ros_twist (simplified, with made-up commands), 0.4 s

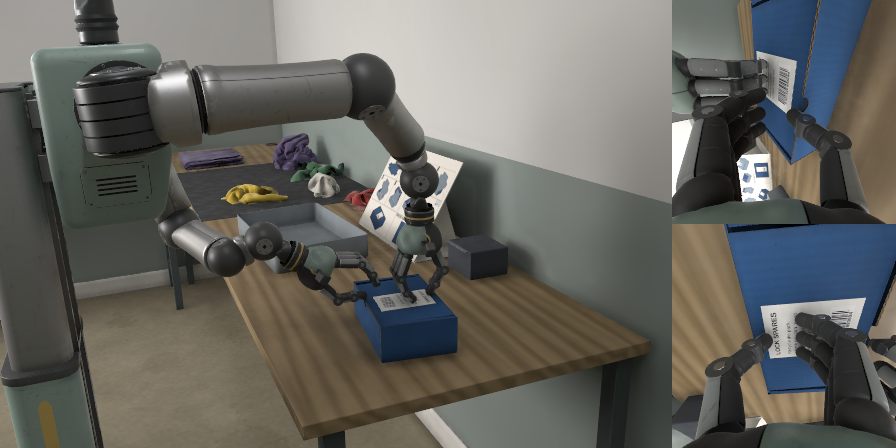R 601 -31 915, -1 0 -100, -99 15 1, 27, tips 0 -23 145, 23 22 147, 0 22 147, -23 21 147. L 488 5 923, 83 -13 -54, -54 9 -84, 24, tips 0 12 145, 23 -29 147, 0 -29 146, -23 -29 147. Base. Camera 58 -1114 1425, 31 91 -29, 94 -33 -5

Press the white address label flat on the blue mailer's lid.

right_twist: {linear: {x: 0.000, y: 0.000, z: 0.000}, angular: {x: 0.00, y: 0.00, z: 0.00}}
right_gripper: {position: 0.039}
right_thumb: {thumb_x: 0.000, thumb_y: 0.003, thumb_z: 0.000}
right_index: {index_x: 0.000, index_y: 0.000, index_z: 0.000}
right_middle: {middle_x: 0.000, middle_y: 0.000, middle_z: 0.000}
right_ring: {ring_x: 0.000, ring_y: 0.000, ring_z: 0.000}
left_twist: {linear: {x: 0.006, y: 0.001, z: -0.002}, angular: {x: 0.00, y: 0.00, z: 0.00}}
left_gripper: {position: 0.023}
left_thumb: {thumb_x: 0.000, thumb_y: 0.000, thumb_z: 0.000}
left_index: {index_x: 0.000, index_y: 0.000, index_z: 0.000}
left_middle: {middle_x: 0.000, middle_y: 0.000, middle_z: 0.000}
left_ring: {ring_x: 0.000, ring_y: 0.000, ring_z: 0.000}
cmd_vel: {linear: {x: 0.000, y: 0.000}, angular: {z: 0.000}}
